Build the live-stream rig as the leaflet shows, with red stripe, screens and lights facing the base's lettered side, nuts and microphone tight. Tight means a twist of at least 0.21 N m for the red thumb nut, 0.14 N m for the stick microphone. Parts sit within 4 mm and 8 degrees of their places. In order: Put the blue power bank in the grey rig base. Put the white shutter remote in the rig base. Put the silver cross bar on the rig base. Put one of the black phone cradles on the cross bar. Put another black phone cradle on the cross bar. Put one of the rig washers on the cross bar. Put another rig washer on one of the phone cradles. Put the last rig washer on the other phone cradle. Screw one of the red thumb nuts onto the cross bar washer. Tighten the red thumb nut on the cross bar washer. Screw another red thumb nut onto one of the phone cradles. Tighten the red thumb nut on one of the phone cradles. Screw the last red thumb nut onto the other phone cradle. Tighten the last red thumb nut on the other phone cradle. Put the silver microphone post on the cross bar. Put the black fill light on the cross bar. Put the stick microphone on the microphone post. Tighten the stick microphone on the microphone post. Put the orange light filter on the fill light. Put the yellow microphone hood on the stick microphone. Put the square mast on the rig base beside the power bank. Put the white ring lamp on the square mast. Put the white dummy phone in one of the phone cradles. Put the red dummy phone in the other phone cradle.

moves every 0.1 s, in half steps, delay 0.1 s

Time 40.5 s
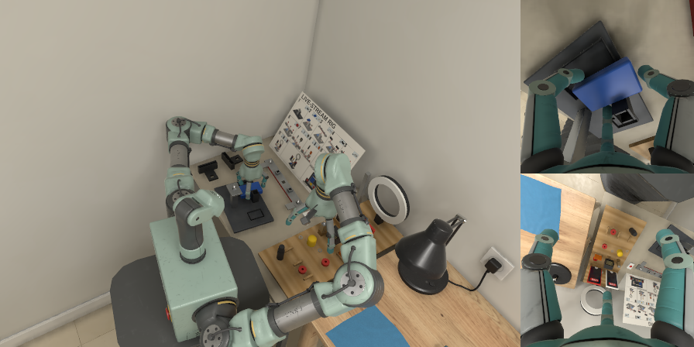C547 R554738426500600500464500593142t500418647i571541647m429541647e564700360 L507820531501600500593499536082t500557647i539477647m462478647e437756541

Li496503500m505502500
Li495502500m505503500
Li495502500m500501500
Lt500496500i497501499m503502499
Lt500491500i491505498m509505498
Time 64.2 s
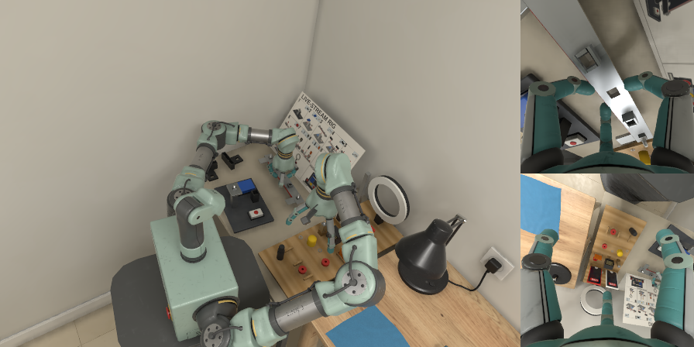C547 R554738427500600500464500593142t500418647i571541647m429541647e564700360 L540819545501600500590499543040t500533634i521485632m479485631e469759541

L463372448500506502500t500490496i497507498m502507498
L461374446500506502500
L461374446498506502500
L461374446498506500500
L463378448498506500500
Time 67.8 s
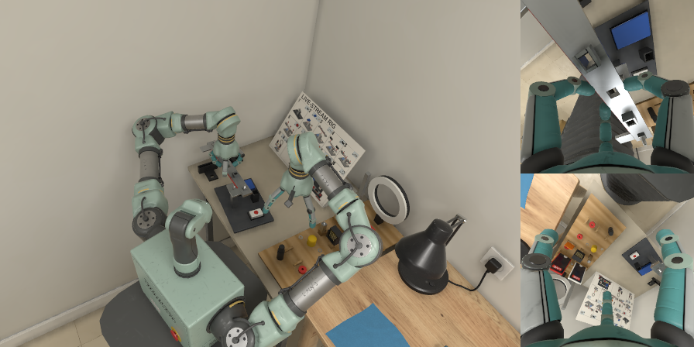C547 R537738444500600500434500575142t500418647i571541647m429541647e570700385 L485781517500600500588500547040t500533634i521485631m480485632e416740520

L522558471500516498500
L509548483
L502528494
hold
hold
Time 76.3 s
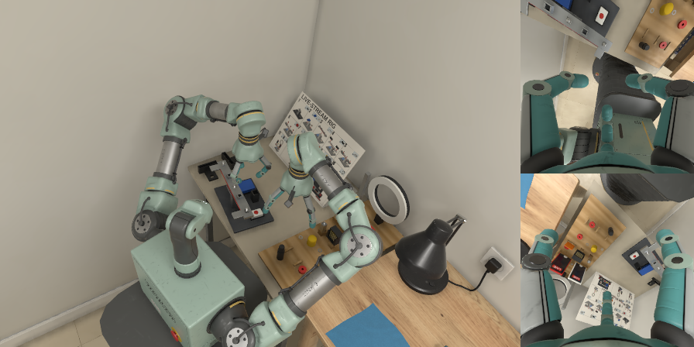C547 R537738443500600500434500575142t500418647i571541647m429541647e569700385 L502740476500600499600500490059t500538639i532481639m468481639e448709510

hold
B500500502
B501501509
B503502519
L498498498 B505504529
B506505538
B508506547
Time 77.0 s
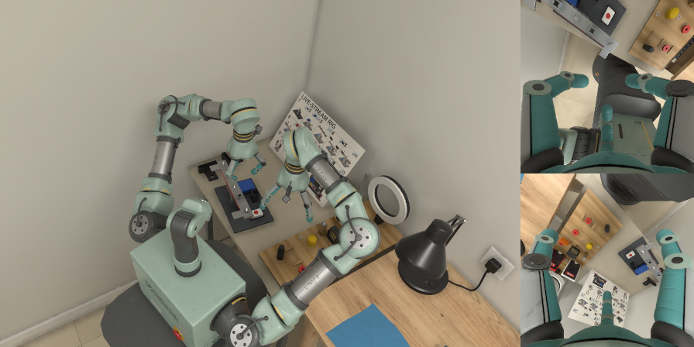C547 R534737449500600500429500571142t500418647i571541647m429541647e570700391 L497740480500600500600500497059t500538639i532481639m468481639e442709511

B509506555
B510507562
B510509569
B512510574
B512510578
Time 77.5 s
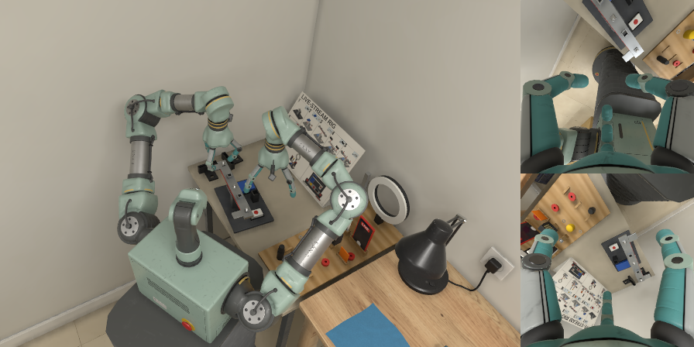C547 R519738470500600500416500554142t500418647i571541647m429541647e567700419 L476740492500600499598500519059t500538639i532481639m468481639e417709510

B513510582
B513510584
B513510584
B512511583
B512511581
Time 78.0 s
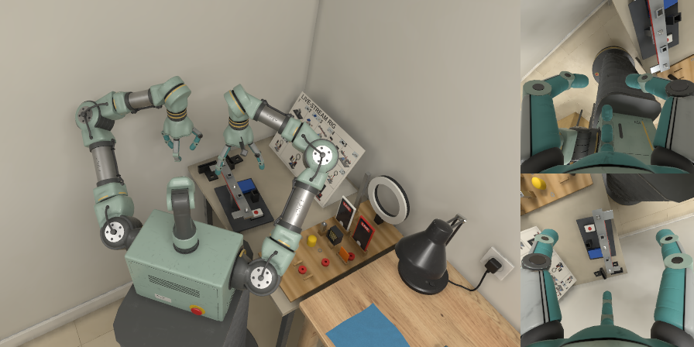C547 R491738492500600500403500526142t500418647i571541647m429541647e553700457 L444740500500600499588500547059t500538639i532481639m468481639e383709499

B512510578
B512509574
B511508569
B510507563
B508507555
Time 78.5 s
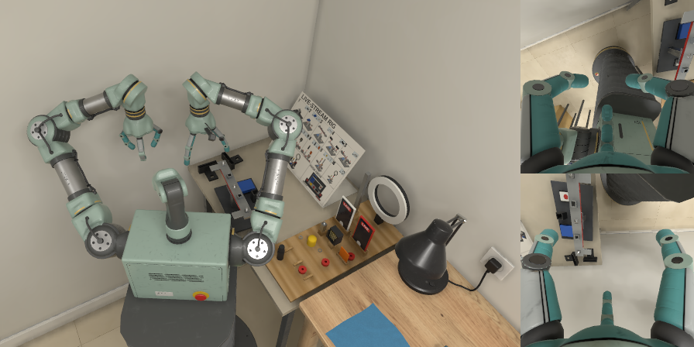C547 R462738504500600500400500499142t500418647i571541647m429541647e530700488 L414740498500600499572500569059t500538639i532481639m468481639e355709481

B507506547
B506505538
B505503529
B503502519
hold
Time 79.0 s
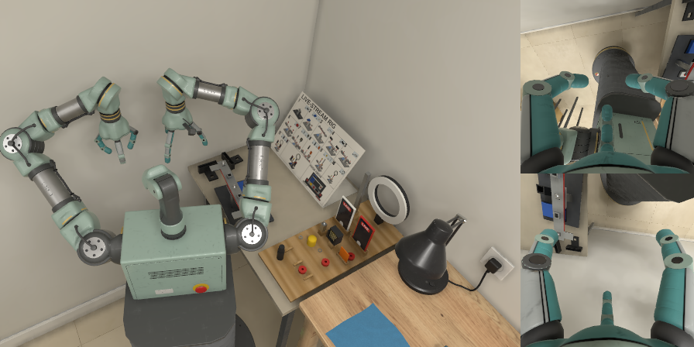C547 R445737506500600500401500485142t500418647i571541647m429541647e513700502 L398740494501600499561500579059t500538639i532481639m468481639e341709467

hold
hold
hold
hold
hold
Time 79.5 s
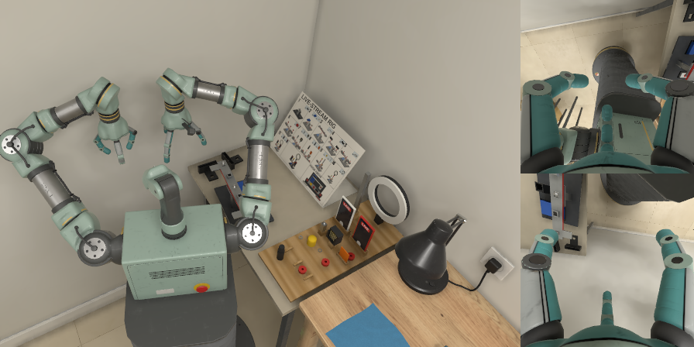C547 R445737506500600500401500484142t500418647i571541647m429541647e511700503 L398740494500600499561500579059t500538639i532481639m468481639e341709466

R502492498 L502492498
R504480498e500484502 L504480498e502484502
R504464496e500468502 L504464496e502468502
R502448496e498452500 L504446498e502452502
R502438498e498446498 L502438498e504444500
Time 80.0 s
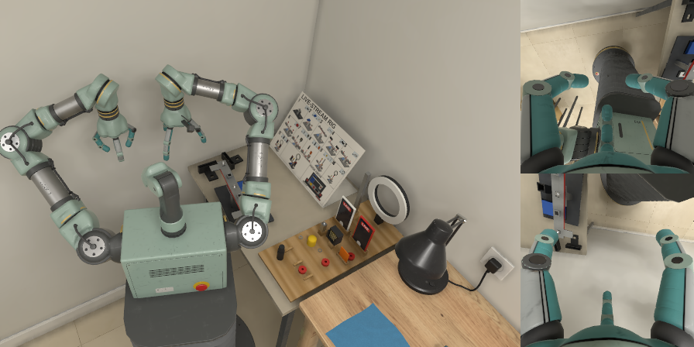C547 R445734506500600500401500484142t500418647i571541647m429541647e511697502 L398736494500600499561500579059t500538639i532481639m468481639e341707465

R502436498e498444496 L502436498e504442500
R502442498e498446500 L502442498e502446500
R502446498e498450502 L502446498e500448502
R502450498e498452504 L502448498e500450504
R502446498e498450502 L502446498e500450502
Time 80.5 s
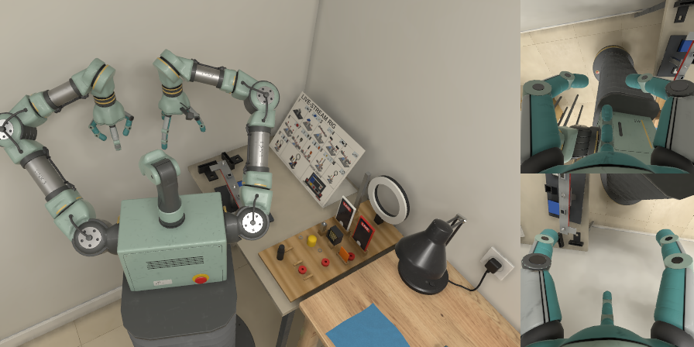C547 R444721506500600500401500484142t500418647i571541647m429541647e511685502 L398724494500600499561500579059t500538639i532481639m468481639e341695465

R502448498e500450502 L502448498e500450504
R504446498e500448502 L502446496e500448502
R504446498e500448502 L502444496e500448502
R504448498e500452504 L504446498e500450504
R502456498e498458508 L504456498e498456506
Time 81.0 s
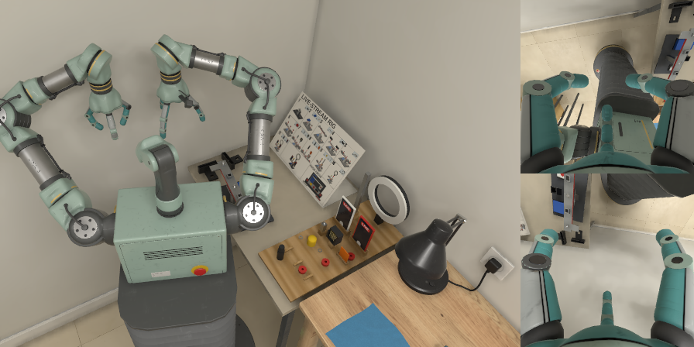C547 R445710506500600500401500484142t500418647i571541647m429541647e511674502 L398713494500600499561500579059t500538639i532481639m468481639e341683465

R502470498e498472508 L504472498e498472508
R502486498
hold
hold
hold
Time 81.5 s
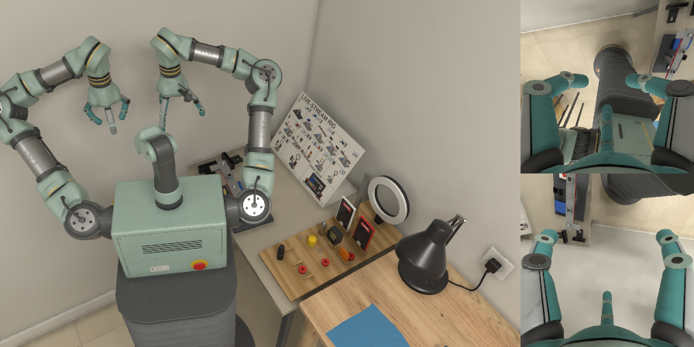C547 R444706506500600500401500484142t500418647i571541647m429541647e511668503 L398709494500600499561500579059t500538639i532481639m468481639e340678466

hold
hold
R504506502500486500500t500505500i496498500m504498500
R506516508502472500500t500512500i490494500m510494500
R507526514502460500500t500511500i490494500m510494500
R509530516502454500500t500509499i491495499m509495499
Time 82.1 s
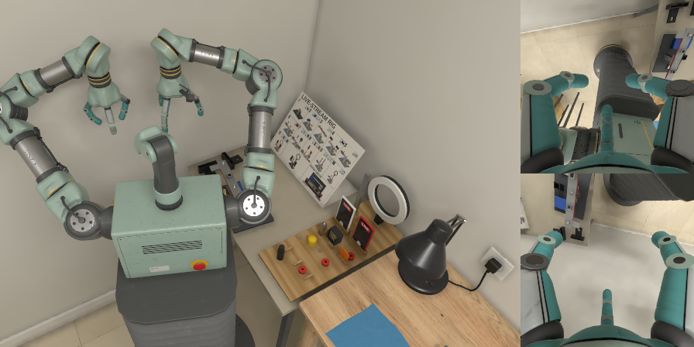C547 R445708507500600500403500475130t500427647i563537647m437537647e512669503 L398708494500600499561500579059t500538639i532481639m468481639e341678466

R509530518502452500500t500506500i491495500m509495500
R509530518502452500500t500505500i490494500m510494500
R507530518502452500500t500506500i490494500m510494500
R507532516502452500500t500507500i490494500m510494500
R507532516502450500500t500508500i490494500m510494500
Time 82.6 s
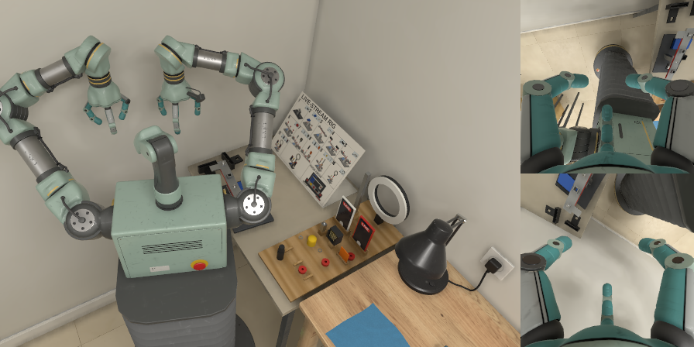C547 R446715511500600501418501443101t500437647i549528647m451528647e514672506 L398708494500600499561500579059t500538639i532481639m468481639e341678466

R509532516502450500500t500508500i490494500m510494500
R509532518502450500500t500508500i490494500m510494500
R509530518502452500500t500508500i489494500m511494500
R509530518502452500500t500509500i489494500m511494500
R509530516502452500500t500511500i490494500m510494500
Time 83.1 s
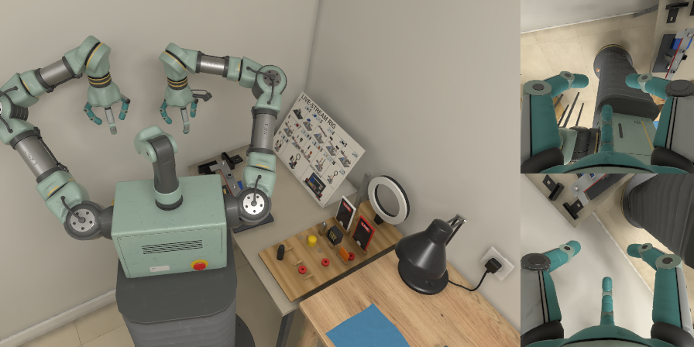C547 R447722516500600503444502417069t500450647i534520647m466520647e516676508 L398708494500600499561500579059t500538639i532481639m468481639e341678466

R507532516502452500500t500512500i495497500m505497500
R507532516502452500500t500512500i496498500m504498500
R507532518502452500500t500512500
R509532518502450500500t500506499i490494497m510494497
R509532518502450500500t500503500i499500500m501500500
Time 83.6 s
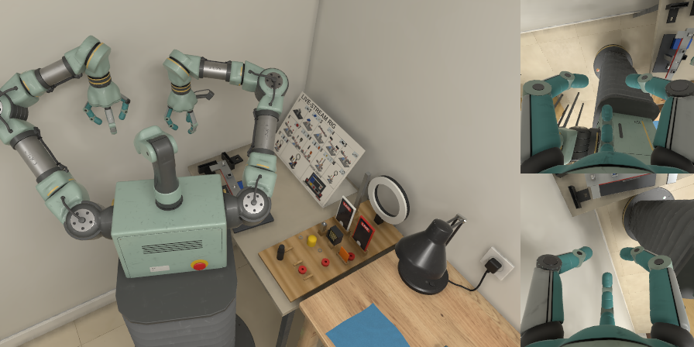C547 R448729520499600503477503403044t500468647i526515647m475515647e518680510 L398708494500600499561500579059t500538639i532481639m468481639e341678466

R509530516504452498500t500502500i501501500m499501500
R507530516504452498500m496502501
R507530516504452498500
R507532518502450500500
R509532518502452500500
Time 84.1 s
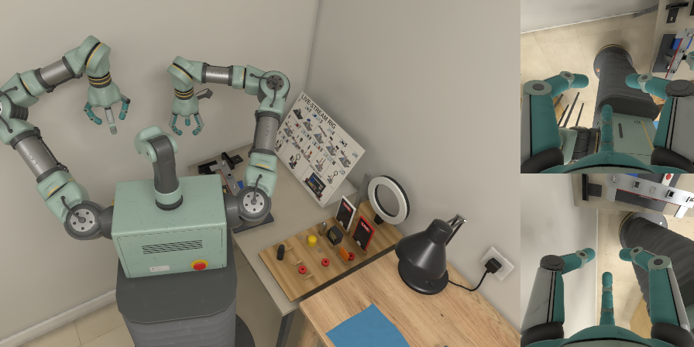C547 R450736524499600505513505401042t500471647i525515646m475514646e520683511 L398708494500600499561500579059t500538639i532481639m468481639e341678466

R509532518502452498500
R509530516502452498500
R507530516502450498500
R507532516504450498500
R507532518504452498500
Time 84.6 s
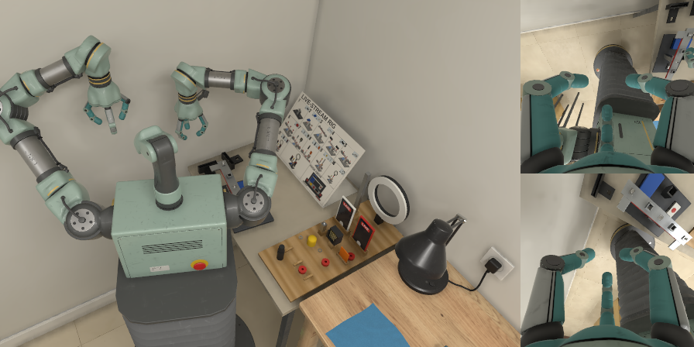C547 R451744528498600505548506412042t500471647i525515646m475514647e521687513 L398708494500600499561500579059t500538639i532481639m468481639e341678466

R507532518504452498500
R507530518502452498500
R507530516504452498500
R509530516504452498500
R509532516504452498500
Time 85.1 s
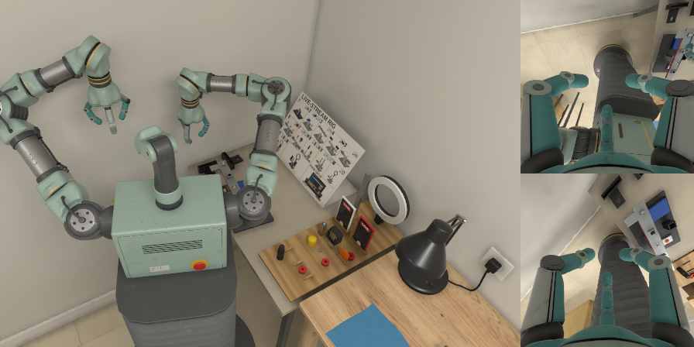C547 R452751532498600507575506435042t500471647i525515646m475514647e523690514 L398708494500600499561500579059t500538639i532481639m468481639e341678466

R507532518504450498500
R507532518504452498500
R507532518504452496500
R507530518504452496500
R507530516504452496500
